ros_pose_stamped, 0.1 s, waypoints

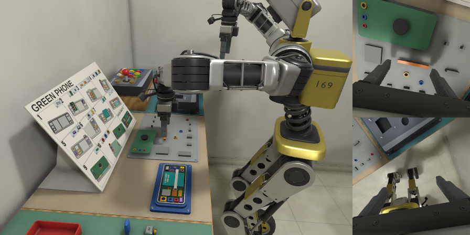R 299 -166 271, 0 0 -100, 0 -100 0, 110. L 433 197 44, 0 0 -100, 30 -95 0, 90. Base. Camera 118 894 496, 32 -82 -47, -93 -37 2
right_pose: {position: {x: 0.2991, y: -0.1655, z: 0.2713}, orientation: {x: -1.000, y: 0.000, z: 0.000, w: 0.000}}
right_gripper: {position: 0.1100}
left_pose: {position: {x: 0.4330, y: 0.1973, z: 0.0444}, orientation: {x: -0.988, y: -0.152, z: -0.001, w: 0.001}}
left_gripper: {position: 0.0902}
base: {forward: 0.0000, left: 0.0000, turn_left: 0.000}

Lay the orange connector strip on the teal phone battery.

right_pose: {position: {x: 0.2990, y: -0.1650, z: 0.2712}, orientation: {x: -1.000, y: 0.000, z: 0.000, w: 0.000}}
left_pose: {position: {x: 0.4355, y: 0.1938, z: 0.0440}, orientation: {x: -0.989, y: -0.151, z: -0.002, w: -0.001}}
base: {forward: 0.0000, left: -0.0001, turn_left: 0.000}
